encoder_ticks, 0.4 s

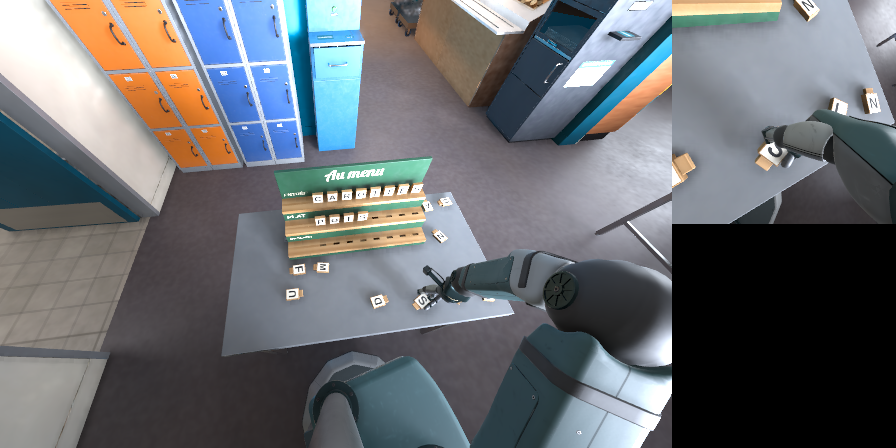R joints -46 44 118 18 31, 305 300 33, -58 -16 -80, 77 20 -60, 0, tips 54 63 106, 20 42 64, 4 50 119. Torso joints 710. Base. Head 70 58. Camera -36 238 828, 18 50 -84, 94 -34 0
1523,2546,3392,2256,2404,0,54,63,106,20,42,64,4,50,119,710,0,0,2048,2843,2703

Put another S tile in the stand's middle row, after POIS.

1472,2465,3430,2183,2368,0,49,66,106,20,42,64,5,49,119,710,0,0,2048,2842,2703
